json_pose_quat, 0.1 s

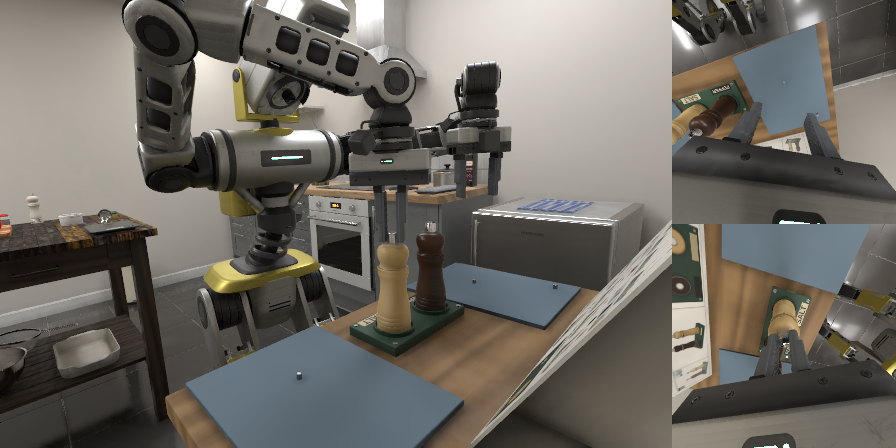R 417 5 168, 0 1 -100, -81 -58 -1, 16. L 378 278 204, 0 0 -100, 40 92 0, 60. Base. Camera 792 -356 284, -81 56 -19, 58 81 -5
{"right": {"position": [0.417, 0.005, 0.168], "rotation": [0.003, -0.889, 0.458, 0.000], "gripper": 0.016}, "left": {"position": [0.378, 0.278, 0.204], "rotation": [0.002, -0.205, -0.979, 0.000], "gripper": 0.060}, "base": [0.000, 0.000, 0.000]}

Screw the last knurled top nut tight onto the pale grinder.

{"right": {"position": [0.418, 0.005, 0.169], "rotation": [0.003, -0.766, 0.643, -0.001], "gripper": 0.009}}
